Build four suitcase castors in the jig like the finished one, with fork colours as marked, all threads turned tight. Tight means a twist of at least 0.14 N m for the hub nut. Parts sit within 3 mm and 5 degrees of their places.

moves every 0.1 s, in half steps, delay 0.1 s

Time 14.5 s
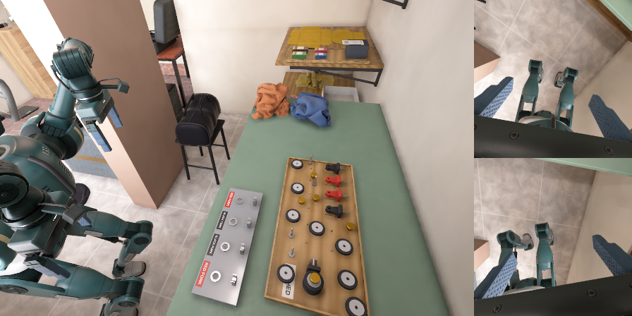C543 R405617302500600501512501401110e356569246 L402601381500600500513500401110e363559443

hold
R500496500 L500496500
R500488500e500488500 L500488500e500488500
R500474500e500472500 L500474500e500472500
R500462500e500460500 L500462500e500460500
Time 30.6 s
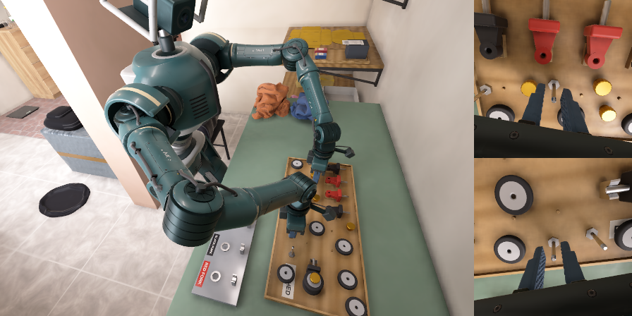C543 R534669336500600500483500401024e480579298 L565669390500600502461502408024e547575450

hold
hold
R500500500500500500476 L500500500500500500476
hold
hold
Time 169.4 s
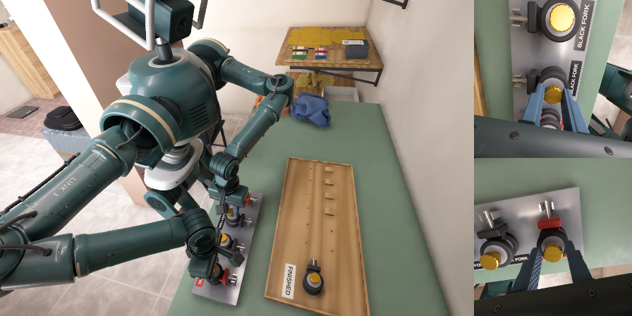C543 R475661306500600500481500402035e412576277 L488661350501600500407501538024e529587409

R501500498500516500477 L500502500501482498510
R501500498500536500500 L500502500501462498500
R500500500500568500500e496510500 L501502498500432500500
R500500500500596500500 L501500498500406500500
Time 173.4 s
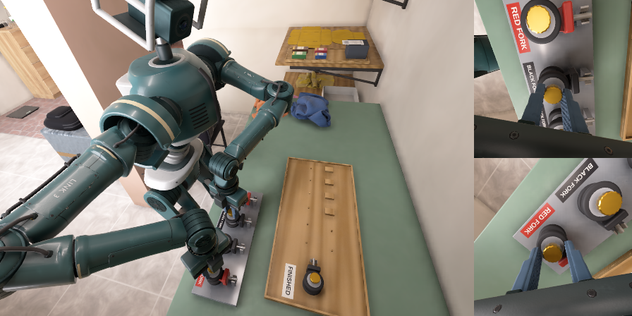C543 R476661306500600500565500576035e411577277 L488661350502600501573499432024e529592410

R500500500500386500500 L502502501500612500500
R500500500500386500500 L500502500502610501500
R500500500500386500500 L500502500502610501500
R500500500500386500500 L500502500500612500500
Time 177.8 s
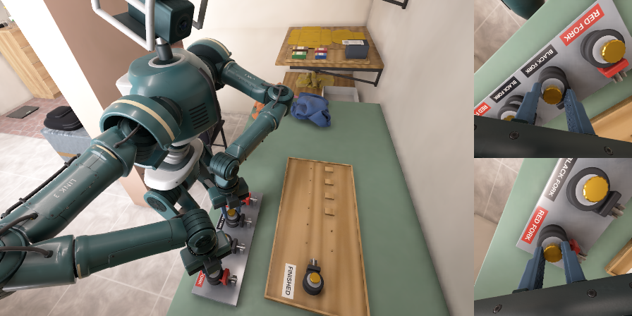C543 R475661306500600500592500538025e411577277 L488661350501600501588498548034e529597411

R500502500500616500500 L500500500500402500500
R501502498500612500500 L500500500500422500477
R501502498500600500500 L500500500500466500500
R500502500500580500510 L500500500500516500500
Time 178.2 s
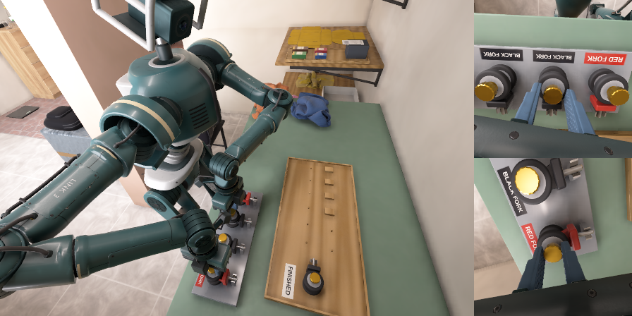C543 R475661306500600500591500459025e411577278 L488661350501600501538499593031e528600411

R500502500500534500500 L500500500500564500500
R500502500500484500500 L500500500500594500500
R500500500500436500500 L500500500500608500500
R500498500500404500500 L500500500500612500500
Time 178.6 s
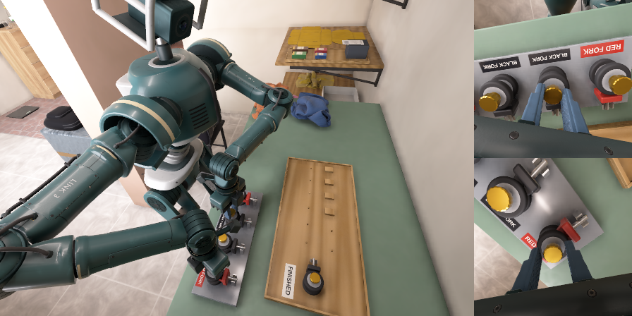C543 R475661306500600500577500436035e411577277 L488661350501600501567499574025e528598411

R500500500500388500500 L500500500500612500500
R500500500500386500500 L500500500500612500500
R500500500500386500500e496506498 L500500500500610500500
R500500500500386500500 L500500500500610500500
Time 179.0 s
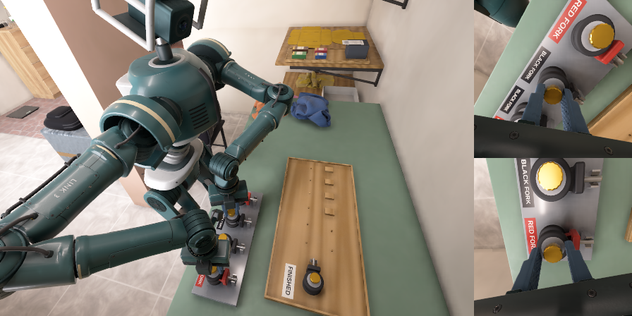C543 R475661306500600500599500514035e411577277 L488661350501600501600499494025e529594410

R501500498501386498500 L500500500500612500500
R500500500500386500500 L500500500500612500500
R500500500500386500500 L500500500500612500500
R500500500500386500500 L500500500500612500500
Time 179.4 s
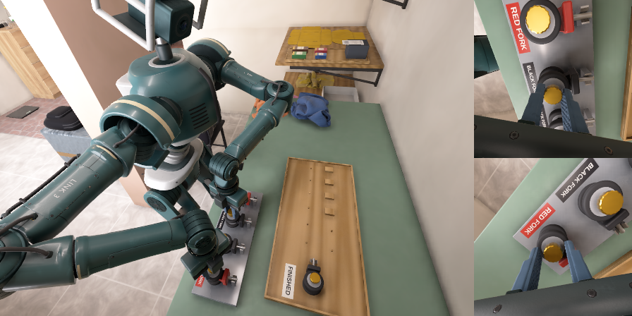C543 R475661305500600500566500576035e411577277 L488661350502600501573499431025e529592410

R500500500500386500500 L500500500500612500500
R500500500500386500500 L500500500502610501500
R500500500501386498500 L500500500502610501500
R500500500501386498500 L500500500500612500500
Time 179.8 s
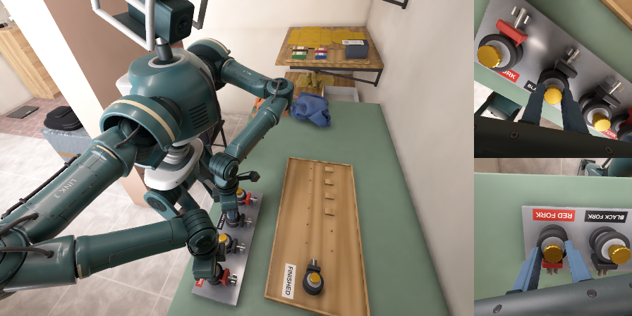C543 R475661306500600500490500599035e412577277 L488661350502600501502501400025e528590409

R500500500500386500500 L500500500500612500500
R500498500500386500500 L500500500500612500500
R500500500500386500500 L500500500500612500500
R500500500500386500500e498506499 L500500500500612500500
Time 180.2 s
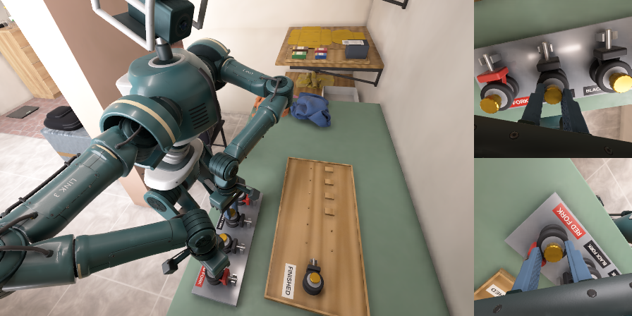C543 R475661306500600500421500561035e412576277 L488661350502600501430502429025e528588409

R500500500500386500500 L500500500500610500500
R501500498500386500500 L500502500500608500500
R498500499500386500500 L500502500500598500500
R500500500500386500500 L500502500500582500500
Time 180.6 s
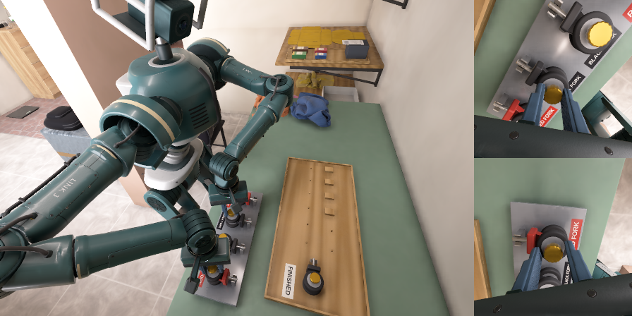C543 R475661306500600500401500484035e411577277 L488661350501600500400501499025e528587408

R500500500500386500500 L500502500500550500500
R500500500500388500500
R500500500500400500500
R500500500500418500500
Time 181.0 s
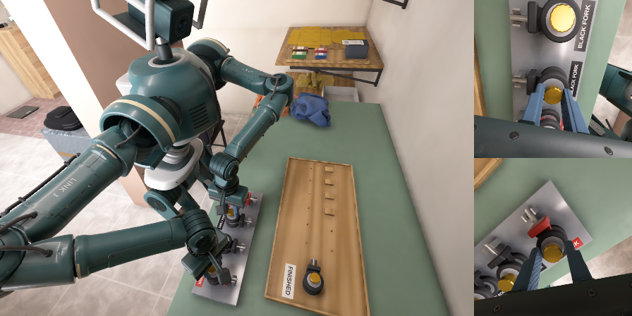C543 R475661306500600500452500412035e412576277 L488661350501600500407501537025e528586408

R500500500500452500500
R500500500500482500500
hold
hold
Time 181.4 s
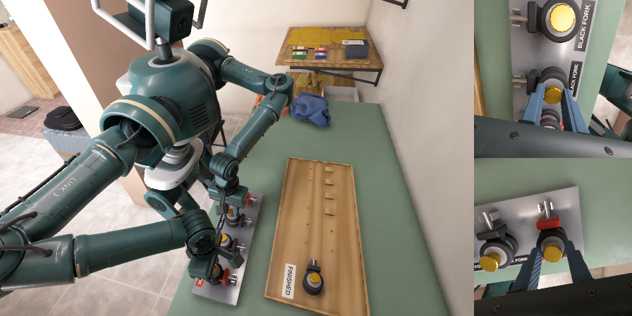C543 R475661306500600500479500402035e412576277 L488661350501600500407501537025e528586408

R500500500500516500477 L500500500500484500510
R500500500500536500500 L500500500500464500500
R500500500500566500500 L500500500500432500500e501514503
R500500500500592500500 L500500500500406500500
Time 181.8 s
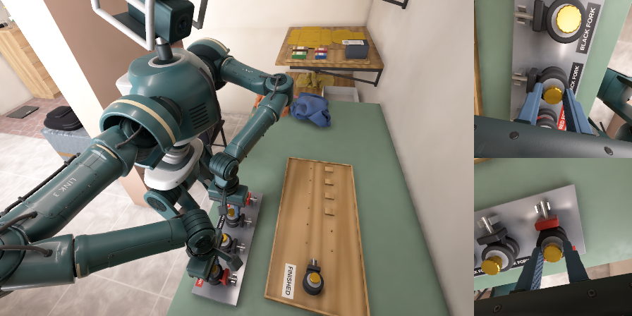C543 R475661306500600500468500405026e412576277 L488661350501600500404501526034e528586408

R500500500500606500500 L502500501500392500500
R500500500500608500500 L501500498500390500500
R500500500500608500500e496508500 L500500500500388500500
R500500500500608500500 L500500500500388500500
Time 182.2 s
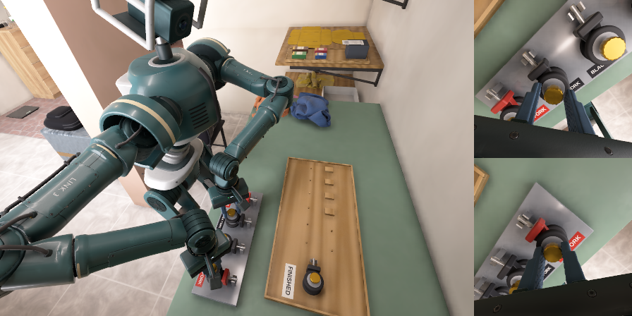C543 R475661306500600500414500448025e412576277 L488661350501600501410502456035e529588409

R501500498500610500500 L500500500500388500500
R501500498500610500500 L500500500500390500500
R500500500500608500500 L500500500500390500500
R500500500500608500500 L500500500500388500500
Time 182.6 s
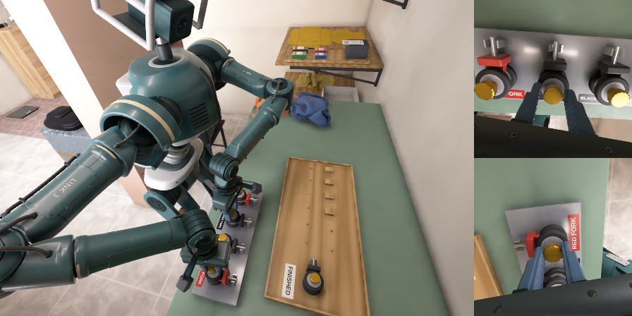C543 R475661306500600500403500523025e411577278 L488661350501600501468501405035e529590409

R500500500500608500500 L500500500500388500500
R500500500499610502500 L500500500500388500500
R500500500499610502500 L500500500500388500500
R500500500500608500500 L500500500500390500500
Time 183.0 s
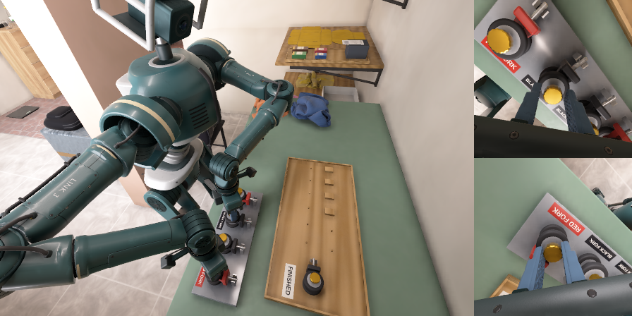C543 R475661306500600500447500585025e411577277 L488661350501600501546500411035e529592410

R500500500498608499500 L500500500500390500500
R500500500500610500500 L500500500500388500500
R500500500500608500500 L500500500501388498500
R500500500500608500500 L500500500501390498500
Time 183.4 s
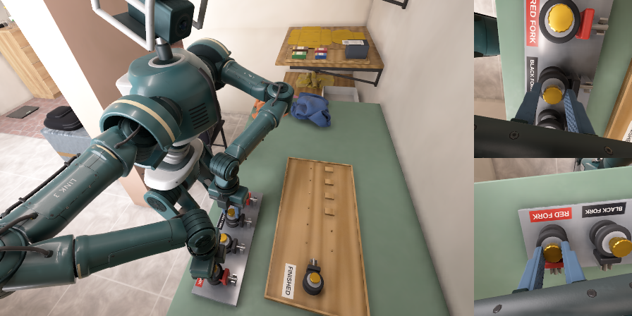C543 R475661306500600500531500595025e411577277 L488661350501600501598499480035e529594410

R500500500499608502500 L500500500500390500500
R500500500499610502500 L500500500500388500500e499522506
R500500500500610500500e500506500 L500500500500388500500
R500500500500610500500 L500500500500392500500
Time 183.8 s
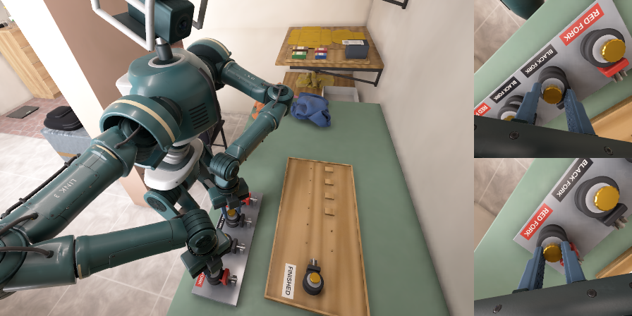C543 R476661306500600500584500555025e412577277 L488661350501600501588499547035e528597411

R500500500500608500500 L500500500501402498500
R500500500500606500500 L500500500500420500500
R500500500500598500500 L500500500500452500500
R500500500500582500500
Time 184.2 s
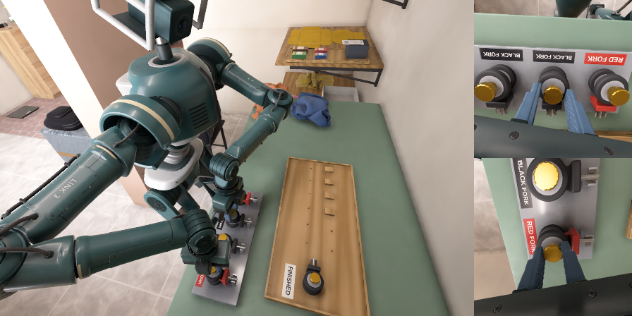C543 R475661306500600500598500481025e411577277 L488661350501600501537499593035e528600411

R500500500500550500500
L500500500500500500500
R500500500500506500500
hold
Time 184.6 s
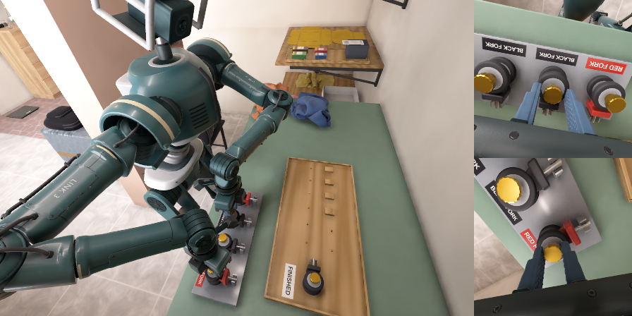C543 R475661306500600500584500446025e412577277 L488661350501600501530499596035e528600412

hold
R500500500500524500500 L500500500500516500477
R500500500500542500500 L500500500500536500500
R500500500500534500500 L500500500500568500500
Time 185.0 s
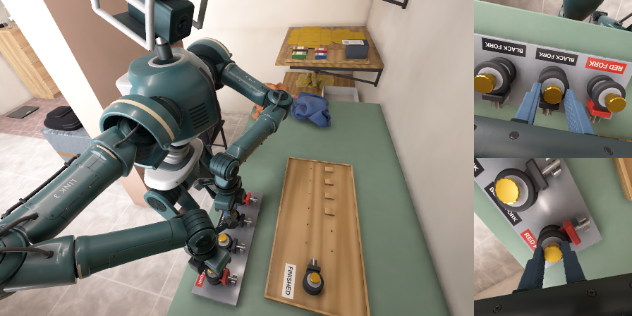C543 R475661306500600500581500441025e412577277 L488661350501600501533499594031e528600412

L500500500500594500500
L500500500500608500500
L500500500500610500500
L500500500500610500500
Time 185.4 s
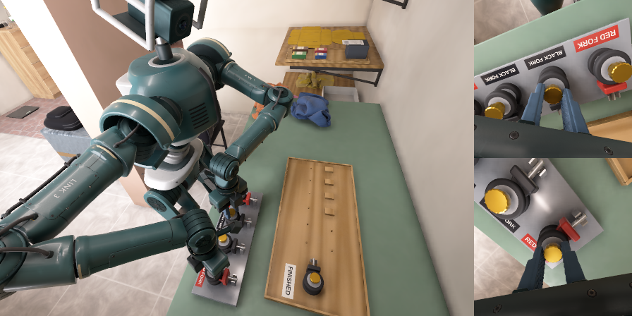C543 R475661306500600500572500430025e412577277 L488661350501600501581498559024e528597411

L500500500500612500500
L500500500500612500500
L500500500500612500500
L500500500500612500500
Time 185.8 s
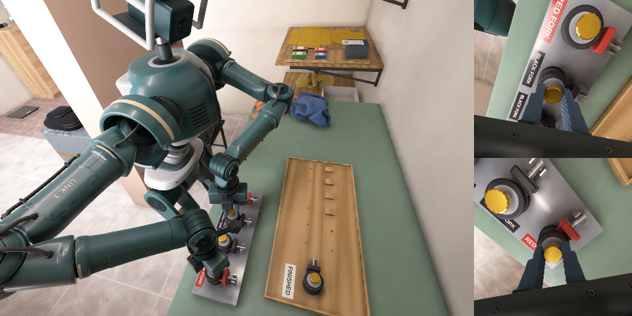C543 R475661306500600500572500430025e412577277 L488661350502600501599499484024e529594410

L500500500500610500500
L500500500500610500500
L500502500500612500500
L502502501502612501500
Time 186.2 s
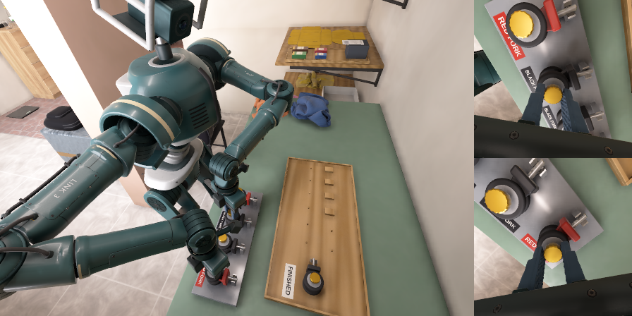C543 R475661306500600500572500430025e412577277 L488661350502600500550500413024e529591409

L502502501502612501500
L502502501500610500500
L500502500500610500500
L502502501500610500500
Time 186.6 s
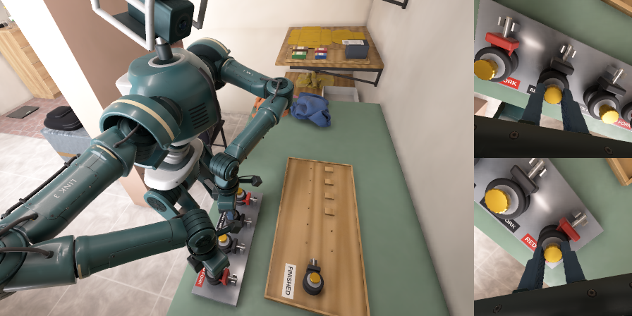C543 R475661306500600500572500430025e412577277 L488661350501600500473501404024e529589409

L502502501500612500500
L502502501500612500500
L500502500501612498500
L500502500501612498500
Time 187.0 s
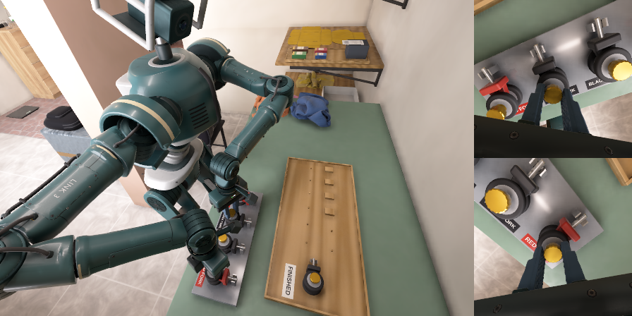C543 R475661306500600500572500430025e412577277 L488661350501600500412501452024e528587409

L500502500501608498500
L502502501500598500500
L502502501500582500500
L501502498500548500500
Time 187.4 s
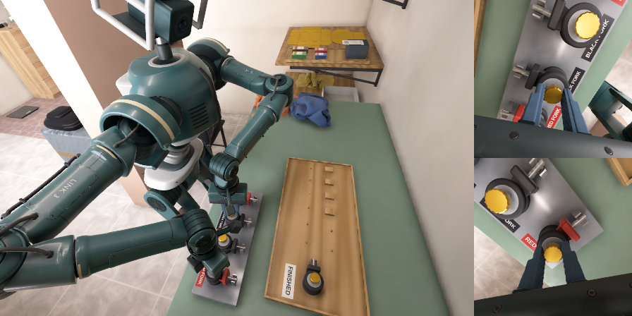C543 R475661306500600500572500430025e412577277 L488661350501600501401501516024e528586408

L501502498501518498500
hold
hold
R500500500500486500500 L502502501500484500510
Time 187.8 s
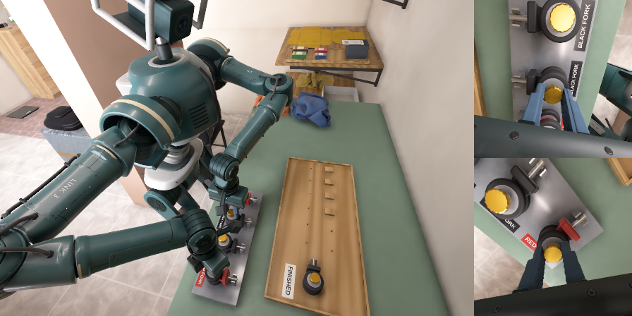C543 R475661306500600500572500430025e412577277 L488661350501600501407501537024e528586408

R500500500500470500500 L502502501498464499500
R500500500500460500500 L500500500498432499500
R500500500500462500510 L498500499500406500500e501514503
R501500498500476500500 L498500499500392500500
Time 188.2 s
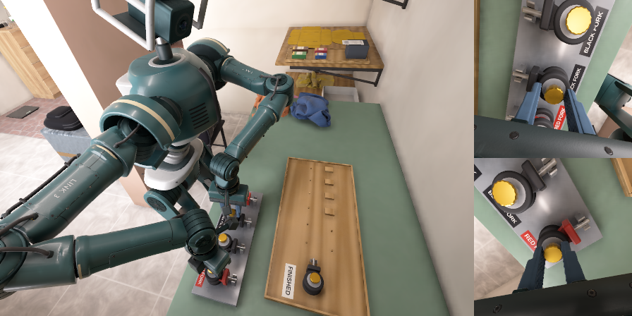C543 R475661306500600500583500444025e412577277 L488661350501600500401501513034e528586409

L500500500500388500500
L500498500500388500500
R500498500 L500500500500390500500
R500480500 L500500500500390500500
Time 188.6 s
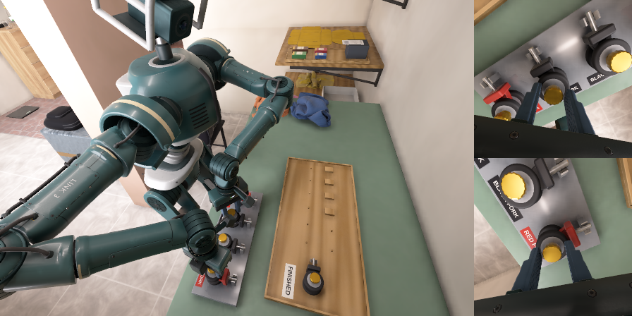C543 R475661305500600500588500453035e412577277 L488661350501600501427501432034e529589409

R503458499500500500532 L500500500500388500500
R504444500e483496507 L500500500500388500500
R507442499 L500500500500390500500
R507442499 L501500498500390500500
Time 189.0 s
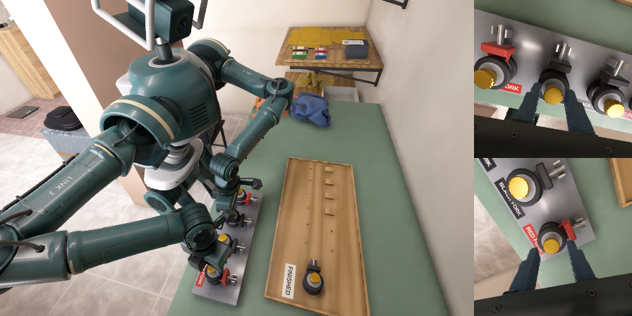C543 R476654305500600499588500453044e409576278 L488661350501600501488501401034e529590409

R505442498 L500500500500388500500
R505440498 L500500500500388500500
R505444498 L500500500500390500500
R505464498 L500500500500390500500
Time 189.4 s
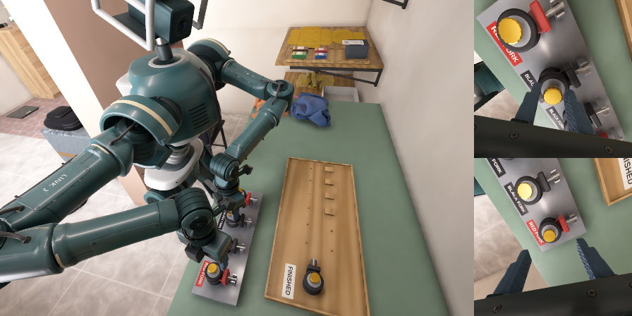C543 R477642305500600499588500453067e407575279 L488661350501600501562500422034e529592410

R503488499 L500500500500390500500
L500500500501388498500e498518504
L500500500501388498500
L500500500500390500500
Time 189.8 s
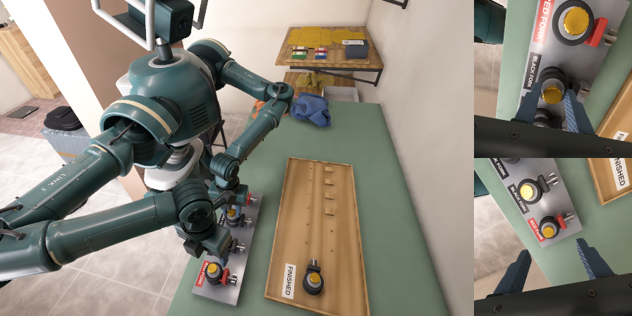C543 R478637305500600500588500453067e407575279 L488661350501600501599499489034e529594410

L500500500500390500500
L500500500500388500500
L500500500500390500500
L500498500500402500500
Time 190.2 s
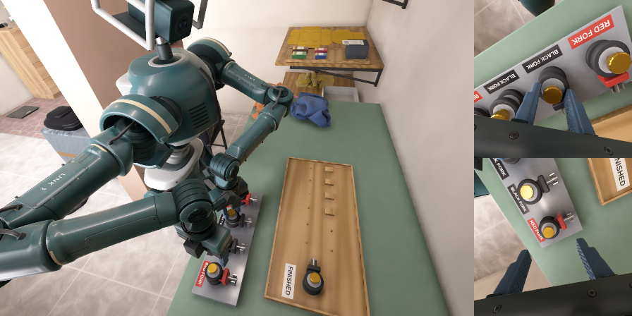C543 R478637305500600500588500453067e407575279 L488661350501600501571499571034e528598411

L500500500500420500500
L500500500500452500500
hold
L500500500
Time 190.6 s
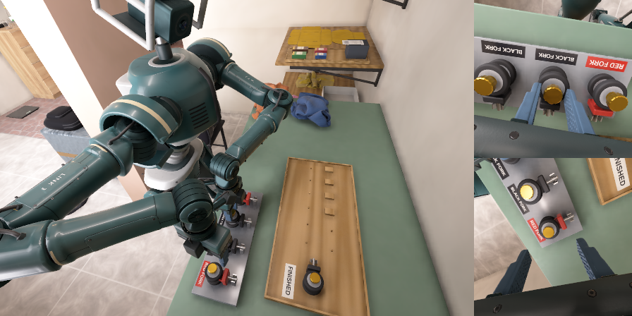C543 R478637305500600500588500453067e407575279 L488661350501600501530499595034e528600412

hold
L500500500500502500477
L500500500500516500500
L500500500500534500500
L500500500500564500500
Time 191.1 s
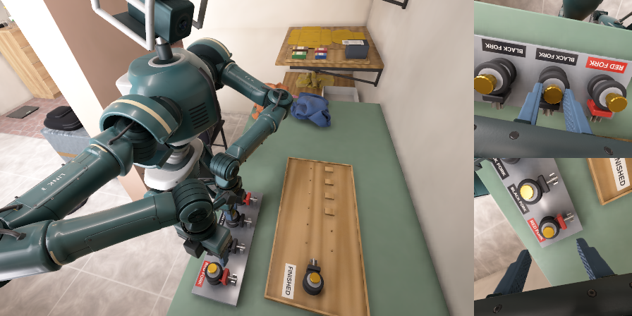C543 R478637305500600500588500453067e407575279 L488661350501600501537499593025e528599411

L500500500500590500500
L500500500500602500500
L500500500500604500500
L500500500500604500500
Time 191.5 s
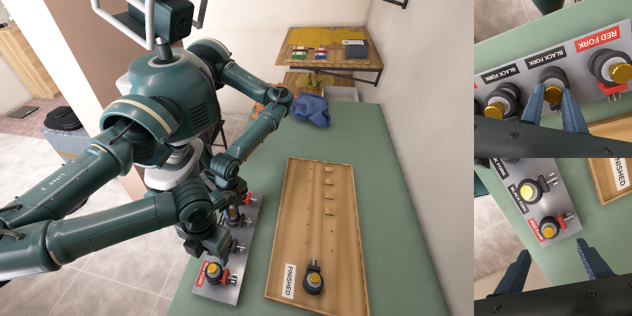C543 R478637305500600500588500453067e407575279 L488661350501600501579499561025e528597411

L500500500500606500500
L500500500500606500500
L500500500500606500500
L502502501500604500500
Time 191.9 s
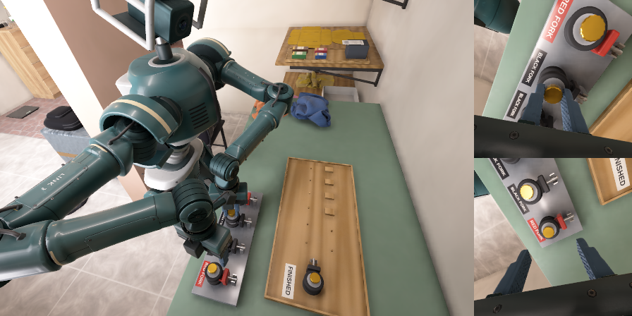C543 R478637305500600500588500453067e407575279 L488661349501600501598499481025e528593410

L502502501500604500500
L502502501500604500500
L502502501500606500500
L502502501500606500500
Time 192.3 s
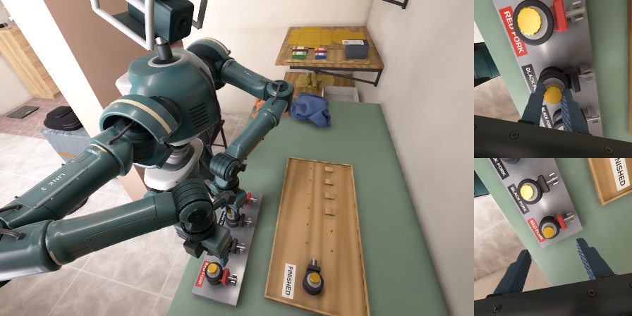C543 R478637305500600500588500453067e407575279 L488661350501600501559500419025e529591409

L502502501500606500500
L502502501500604500500
L502502501501604498500
L500502500499606497500
